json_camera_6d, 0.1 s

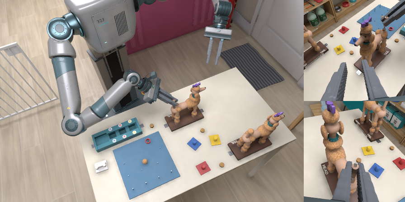R 115 6 1170, 80 44 41, -19 83 -52, 12. L 307 -200 1179, -15 97 21, -96 -20 21, 32. Base. Camera 2018, -8 -54 -84
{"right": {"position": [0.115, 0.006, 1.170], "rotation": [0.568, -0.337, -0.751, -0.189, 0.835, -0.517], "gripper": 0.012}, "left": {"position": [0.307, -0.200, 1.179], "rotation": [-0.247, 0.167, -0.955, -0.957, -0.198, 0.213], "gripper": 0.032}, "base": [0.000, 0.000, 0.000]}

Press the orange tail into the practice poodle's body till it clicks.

{"right": {"position": [0.116, 0.012, 1.179], "rotation": [0.568, -0.338, -0.751, -0.189, 0.834, -0.518], "gripper": 0.000}, "left": {"position": [0.307, -0.200, 1.179], "rotation": [-0.247, 0.167, -0.955, -0.957, -0.199, 0.213], "gripper": 0.032}, "base": [0.000, 0.000, 0.000]}
